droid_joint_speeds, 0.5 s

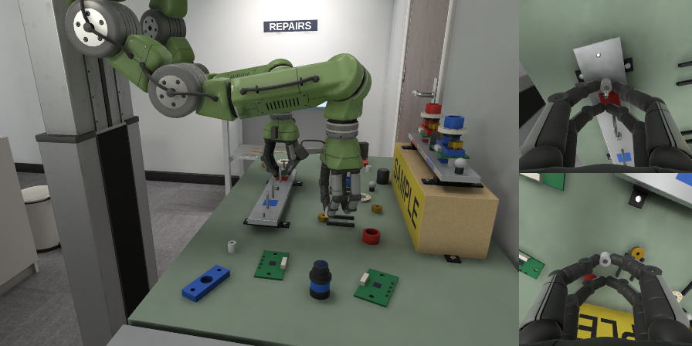R joints -6 4 34 61 138 122 35, 533 -151 60, 1 0 -100, -33 95 0, 10, tips 18 -13 146, 18 13 146, -18 6 144, -18 -6 144. L joints -19 -31 50 80 137 123 -38, 377 95 47, 0 0 -100, 97 -26 0, 14, tips 18 15 146, 18 -14 147, -18 -8 144, -18 8 144. Torso joints 810. Base. Camera 520 -832 366, -20 92 -33, 98 21 -2

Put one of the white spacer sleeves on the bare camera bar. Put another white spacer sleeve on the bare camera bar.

[-0.31, -1.04, 0.74, 0.57, -0.32, 0.45, -1.51, 1.00, 0.000, 0.000, 0.000, 0.000, -0.004, -0.002, 0.000, -0.003, -0.001, 0.000, 0.002, 0.000, 0.00, -0.03, 0.09, 0.01, -0.07, 0.12, -0.08, 0.82, 0.000, 0.006, 0.000, 0.000, -0.008, 0.000, 0.000, -0.020, 0.005, 0.000, 0.020, 0.004, 0.000, 0.000, 0.000, 0.000]
